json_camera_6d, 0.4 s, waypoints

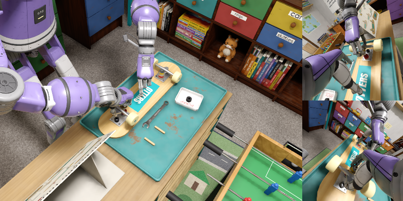R -121 27 1074, -9 61 79, 58 -61 54, 56, tips 16 12 124, 24 82 125, 7 84 125, -10 43 56. L -42 -65 1125, -9 60 79, -7 -80 60, 58, tips 15 3 125, 15 -97 126, 6 -44 74, -10 -40 66. Base. Camera 967, 9 -60 -79
{"right": {"position": [-0.121, 0.027, 1.074], "rotation": [-0.807, -0.510, 0.297, 0.583, -0.610, 0.536], "gripper": 0.056, "thumb": [0.016, 0.012, 0.124], "index": [0.024, 0.082, 0.125], "middle": [0.007, 0.084, 0.125], "ring": [-0.010, 0.043, 0.056]}, "left": {"position": [-0.042, -0.065, 1.125], "rotation": [-0.994, -0.001, -0.112, -0.066, -0.798, 0.600], "gripper": 0.058, "thumb": [0.015, 0.003, 0.125], "index": [0.015, -0.097, 0.126], "middle": [0.006, -0.044, 0.074], "ring": [-0.010, -0.040, 0.066]}, "base": [0.000, 0.000, 0.000]}

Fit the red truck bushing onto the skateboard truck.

{"right": {"position": [-0.121, 0.030, 1.079], "rotation": [-0.803, -0.515, 0.301, 0.589, -0.607, 0.534], "gripper": 0.041, "thumb": [0.016, 0.030, 0.121], "index": [0.022, 0.074, 0.125], "middle": [0.007, 0.074, 0.123], "ring": [-0.010, 0.043, 0.056]}, "left": {"position": [-0.042, -0.065, 1.125], "rotation": [-0.994, -0.001, -0.112, -0.066, -0.797, 0.600], "gripper": 0.033, "thumb": [0.016, -0.015, 0.109], "index": [0.016, -0.078, 0.108], "middle": [0.006, -0.044, 0.074], "ring": [-0.010, -0.040, 0.066]}, "base": [0.000, 0.000, 0.000]}
